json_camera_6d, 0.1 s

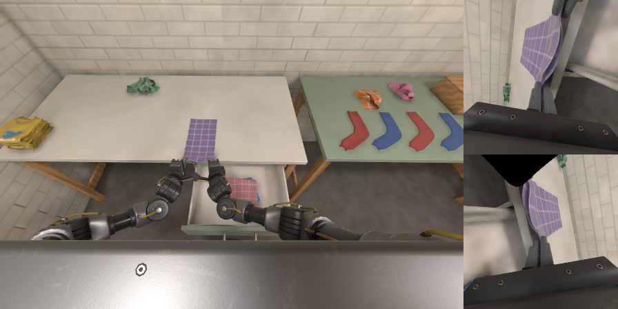R -100 29 832, -26 -52 82, 1 -84 -54, 2. L -227 27 833, 6 -53 85, -1 85 53, 2. Base. Head 0 57. Camera 1547, 0 -54 -84
{"right": {"position": [-0.100, 0.029, 0.832], "rotation": [-0.967, 0.130, -0.220, 0.009, -0.845, -0.535], "gripper": 0.002}, "left": {"position": [-0.227, 0.027, 0.833], "rotation": [0.998, 0.036, -0.043, -0.008, 0.846, 0.533], "gripper": 0.002}, "base": [0.000, 0.000, 0.000], "head": [0.002, 0.999]}

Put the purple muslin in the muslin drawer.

{"right": {"position": [-0.099, 0.019, 0.816], "rotation": [-0.967, 0.129, -0.219, 0.009, -0.843, -0.538], "gripper": 0.001}, "left": {"position": [-0.227, 0.016, 0.817], "rotation": [0.998, 0.036, -0.044, -0.007, 0.846, 0.534], "gripper": 0.002}, "base": [0.000, 0.000, 0.000], "head": [0.002, 0.999]}
